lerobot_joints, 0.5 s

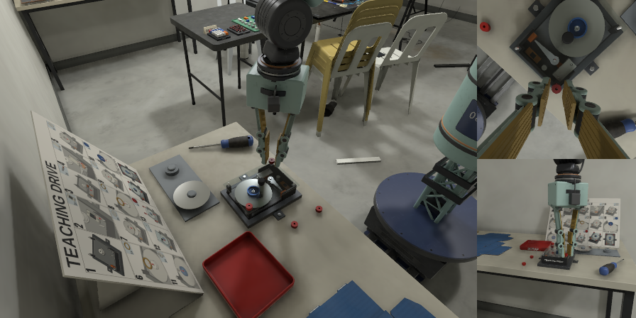R joints 16 48 98 0 34 126, 812 -226 854, 0 0 -100, 61 -79 0, 23. Torso joints 130. Base. Camera 1180 197 1360, -39 -62 -68, -84 55 -3
{"j1.pos": 16.2, "j2.pos": 48.1, "j3.pos": 98.0, "j4.pos": 0.3, "j5.pos": 33.7, "j6.pos": 126.0, "grip.pos": 13, "t1.pos": 129.9, "forward.pos": 0.0, "left.pos": 0.0, "turn_left.pos": 0.0}

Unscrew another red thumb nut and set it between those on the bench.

{"j1.pos": 16.1, "j2.pos": 48.0, "j3.pos": 98.1, "j4.pos": 0.1, "j5.pos": 33.7, "j6.pos": 166.5, "grip.pos": 5, "t1.pos": 129.9, "forward.pos": -0.1, "left.pos": 0.1, "turn_left.pos": 0.0}
